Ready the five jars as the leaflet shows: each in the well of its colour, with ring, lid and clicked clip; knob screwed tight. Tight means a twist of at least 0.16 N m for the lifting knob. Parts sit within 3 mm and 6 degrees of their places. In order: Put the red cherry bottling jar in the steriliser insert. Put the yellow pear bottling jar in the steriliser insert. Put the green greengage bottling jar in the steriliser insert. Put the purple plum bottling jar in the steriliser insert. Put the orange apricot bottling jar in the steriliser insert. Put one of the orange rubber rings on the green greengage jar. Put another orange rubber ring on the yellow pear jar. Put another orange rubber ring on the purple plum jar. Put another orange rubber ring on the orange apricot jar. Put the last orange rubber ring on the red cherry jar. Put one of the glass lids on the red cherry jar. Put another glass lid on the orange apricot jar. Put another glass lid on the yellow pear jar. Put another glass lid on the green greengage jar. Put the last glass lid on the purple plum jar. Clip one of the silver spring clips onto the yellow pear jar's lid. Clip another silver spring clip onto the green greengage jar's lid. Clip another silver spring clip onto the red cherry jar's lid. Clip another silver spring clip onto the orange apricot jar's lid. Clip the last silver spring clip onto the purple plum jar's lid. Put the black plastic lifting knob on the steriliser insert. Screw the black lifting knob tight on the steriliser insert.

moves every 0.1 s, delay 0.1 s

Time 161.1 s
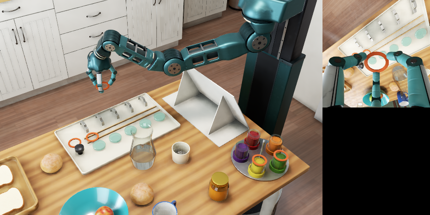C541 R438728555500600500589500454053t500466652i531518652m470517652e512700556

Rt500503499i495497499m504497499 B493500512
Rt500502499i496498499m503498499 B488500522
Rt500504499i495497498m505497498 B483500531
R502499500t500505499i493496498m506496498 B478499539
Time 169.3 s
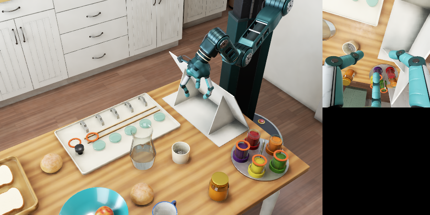C541 R536725543500600500594500533066t500459653i536521653m464521653e586710586

R473479540501510500500
R472479540500510500500
R473480539500510500500
R474480538500510500500
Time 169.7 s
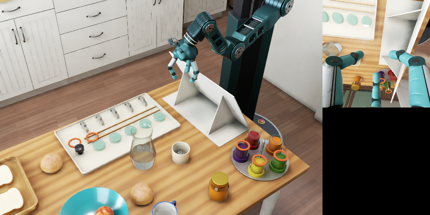C541 R524716560500600500598500518066t500459653i536521653m464521653e577706593

R479484531501508500500
R485488523501506500500
R491493513
hold
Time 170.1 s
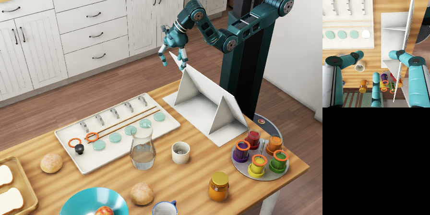C541 R515710572500600500600500508066t500459653i536521653m464521653e570700599

R500500501500501500500
hold
R500500500
B499500502
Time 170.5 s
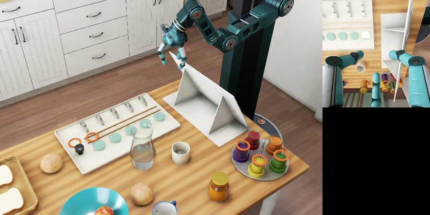C541 R515709573501600500600499507066t500459653i536521653m464521653e569700600

B496500506
B493500511
B489500516
B485500522
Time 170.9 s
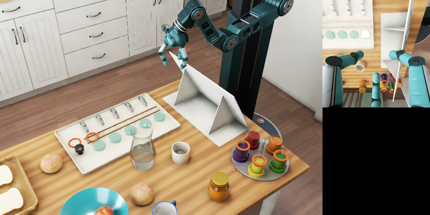C541 R516709572500600500600500509066t500459653i536521653m464521653e570700600

R501499500 B482500527
B479499532
B475499537
B472499541
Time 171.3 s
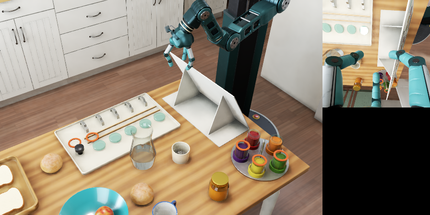C541 R521709570500600500599499516066t500459653i536521653m464521653e573700602

R500500501 B469499545
B466499551
R500500500500499500500 B463498556
R500500500 B461498561
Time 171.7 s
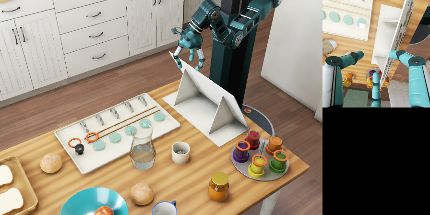C541 R532709568500600500595500531066t500459653i536521653m464521653e577700607

B458498564
B456497567
B453497572
B451497574
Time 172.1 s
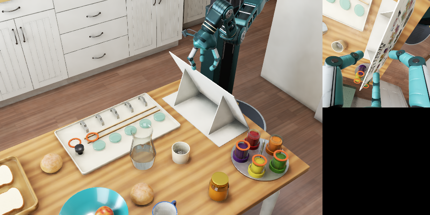C541 R546709567500600500586500550066t500459653i536521653m464521653e583700614

R500500500 B450496576
B448496580
B446496581
B445496582
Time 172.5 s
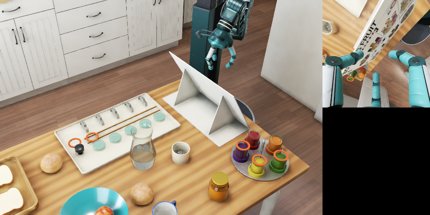C541 R562709570500600500573500569066t500459653i536521653m464521653e587700624

B445495585
B444495586
B443495586
B443495586
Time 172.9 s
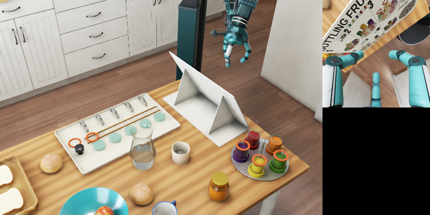C541 R577709576500600500555500583066t500459653i536521653m464521653e589700636

B442495587
B442495586
B443495586
B444494586
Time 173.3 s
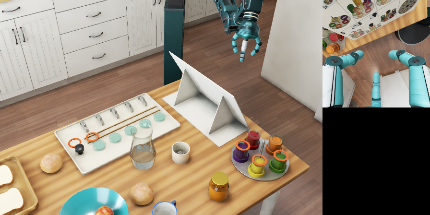C541 R591709587500600500532500595066t500459653i536521653m464521653e587700648

B445495584
B445495581
B446495579
B448495578
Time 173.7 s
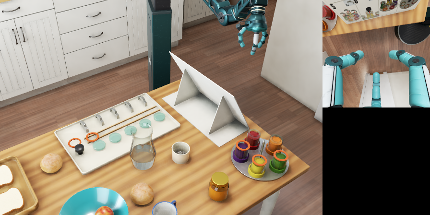C541 R603709604500600500504500600066t500459653i536521653m464521653e583700659

B450495575
B451496572
B453496568
B456496564
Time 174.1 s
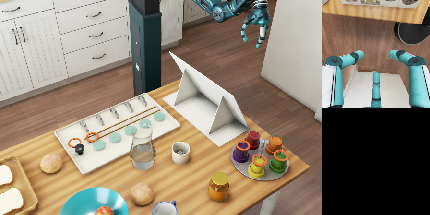C541 R609709619500600500481500598066t500459653i536521653m464521653e577700669

B458497560
R500500500 B460497554
B463497552
B466498548
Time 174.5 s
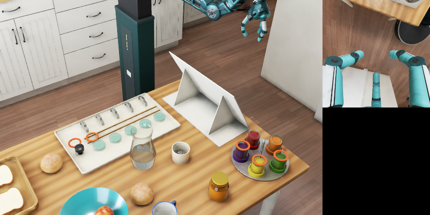C541 R611709631500600500464500593066t500459653i536521653m464521653e570700675

B469498541
B472498537
B475499532
B479499526
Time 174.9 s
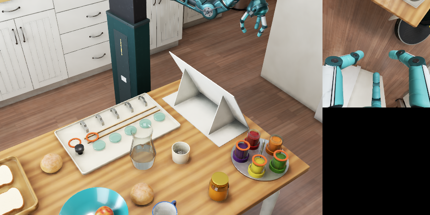C541 R612709642500600500449500586066t500459653i536521653m464521653e564700679

R500500499 B482499522
B485499519
B488499514
R500500499 B492499510
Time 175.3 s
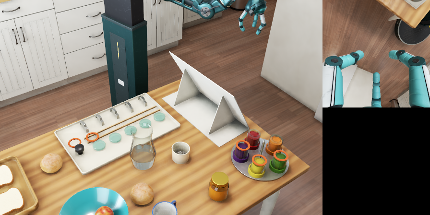C541 R611709646500600500444500583066t500459653i536521653m464521653e560700680

B496499506
B498499502
B498499495
R500500501 B495499484
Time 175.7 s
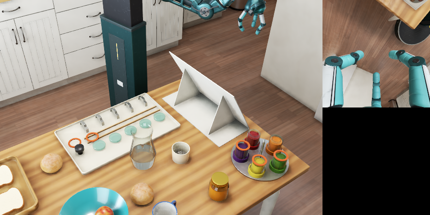C541 R610709646500600500443500582066t500459653i536521653m464521653e559700679

B490500471
R498500498500501500500 B486500458
B483500445
R499500498 B481501435
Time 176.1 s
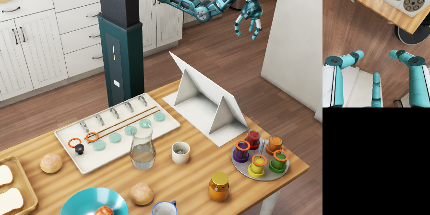C541 R602709632499600500450500587066t500459653i536521653m464521653e555700671

B478501426
R499499499 B476502420
B474502414
B473502410
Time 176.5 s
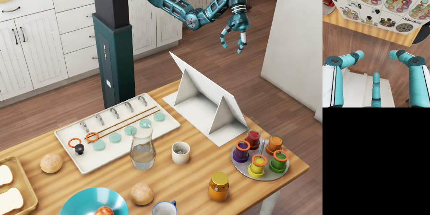C541 R580709600499600500468500595066t500459653i536521653m464521653e542700650

B473503409
B473503408
B473503412
B474503417
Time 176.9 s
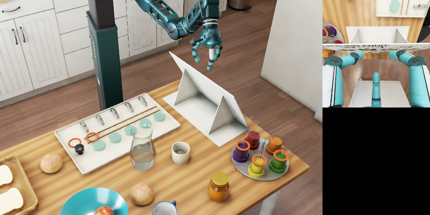C541 R545709569499600500492500600066t500459653i536521653m464521653e520700626

B475503422
B477503429
B480502439
B484502449
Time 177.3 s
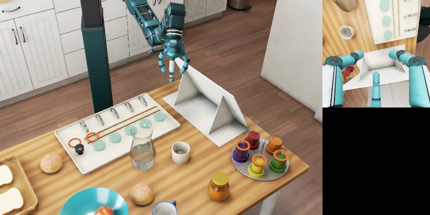C541 R508709549500600501513499599066t500459653i536521653m464521653e496700609

R502500501 B487502460
R503500501 B490502471
B494501483
R502500501
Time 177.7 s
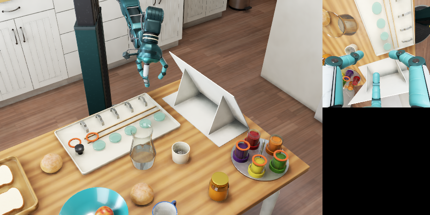C541 R490709542500600501523500597066t500459653i536521653m464521653e480700603

hold
hold
hold
hold
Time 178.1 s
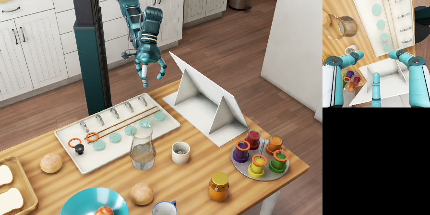C541 R488709542500600500524500597066t500459653i536521653m464521653e479700602

R498501500 B500500500
R492508499500502500500
R483517498500505500500
R473526497500508500500
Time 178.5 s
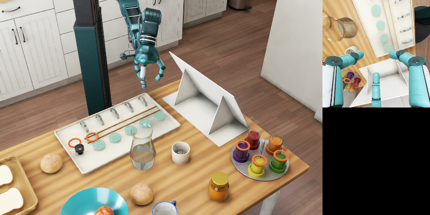C541 R486712542500600500526500597066t500459653i536521653m464521653e479701602

R466532497500509500500
R462536496500510500500
R462537496500510500500
R462537496500510500500
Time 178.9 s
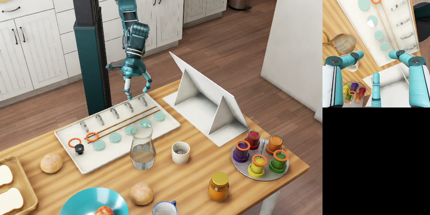C541 R472726540500600501539500592066t500459653i536521653m464521653e471710604

R462537496499510500500
R462537496499510500500
R462537496500510501500
R462536496500510501500
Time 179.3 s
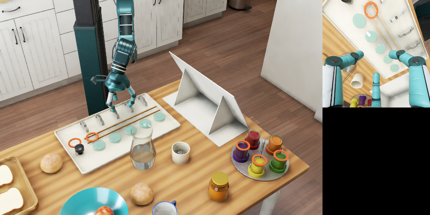C541 R457740538500600500551500586066t500459653i536521653m464521653e461720607

R462537497500511500500
R462537496499511500500
R462537496499510500500
R463535496500510501500
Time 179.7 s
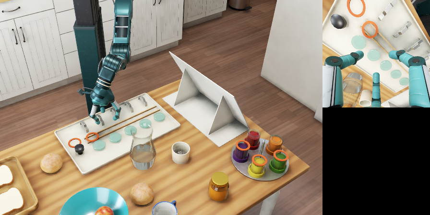C541 R439757535500600500565500576066t500459653i536521653m464521653e453724610

R465533497500509501500
R472526497499507500500
R481519498499506500500
R490509499
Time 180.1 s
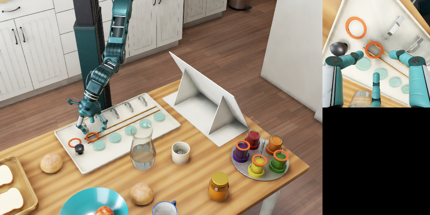C541 R426770534500600501574499568066t500459653i536521653m464521653e447724610

hold
hold
hold
R501512499
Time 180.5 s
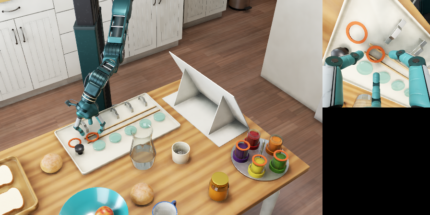C541 R424772534500600500575500566066t500459653i536521653m464521653e446724610

R501523498
R501527499
R501522499
R501513500
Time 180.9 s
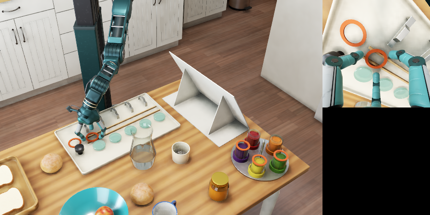C541 R424779533500600501575500566066t500459653i536521653m464521653e446724610

R500504500
hold
hold
R500500500t500506500i495497500m504497500
R500501500
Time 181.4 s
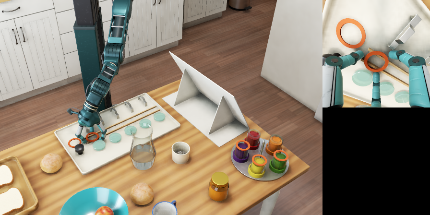C541 R424783533500600500575500566065t500459653i536520653m464521653e446724610

Rm504497500
Rt500503499i496498499m504497499
Rt500508498i490494497m511494497
R500499500t500512496i486492495m514492495
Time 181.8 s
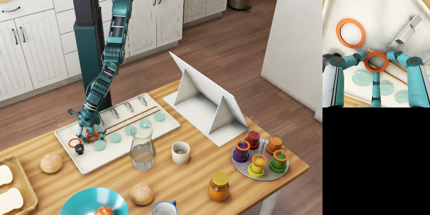C541 R424783533500600500575500566054t500465652i531518652m469518652e446724610

R500489500t500509498i489493497m511494497
R502477501500499500500t500506498i492495497m508495498
R510466503500497500500t500505499i494496498m506497499
R519460505500495500500t500503499i496497499m504498499
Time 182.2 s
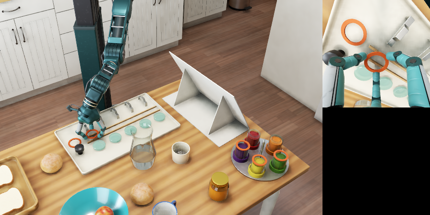C541 R425778533500600500575500566052t500466652i530517652m470517652e446724610

R527460507500493500500i497498499m503498499
R533462509501491500500t500502499
R536463510501490500500
R536463510501490500500t500504499i495497499m505497499
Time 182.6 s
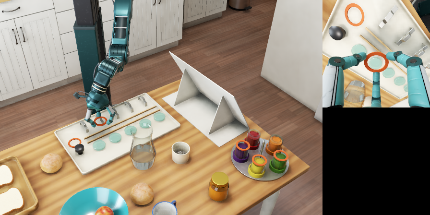C541 R437760537499600500566501575053t500466652i530517652m469518652e451727611

R536463510501490500500t500506499i493496498m507496498
R536463510501490499500t500507499i491495498m509495498
R536463510500490499500m508495498
R535463510500490500500t500505498i493496498m506496498
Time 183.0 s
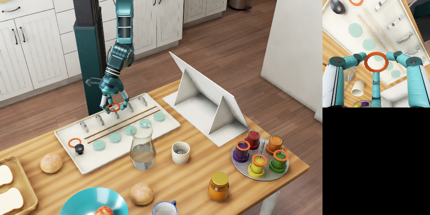C541 R452744541500600500555500584052t500466652i530517652m470517652e458725610

R534464509501491500500t500504499i495497499m504497499
R532466508501491500500t500503499i497498499m503498499
R526473507501493499500t500502499i498499499m502498499
R518482506501495499500t500502500m502499500
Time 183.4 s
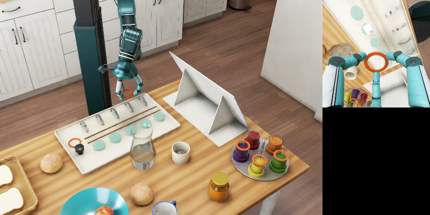C541 R466729545499600500543501590053t500466652i530517652m469518652e466720608

R509490503
R503497501500499500500t500505499i494496499m505497499
R500500500i495497499m506496498
Rt500503499i496497499m504497499
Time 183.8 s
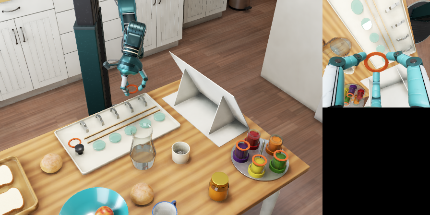C541 R470726547500600500540500592053t500466652i530517652m469518652e469717607

R500499500t500502499i498498499m502498499
R500495500t500501500i499499500m501499500e500495500
R500487500e500487500
R500479500t500503499i497498499m503498499e500480500
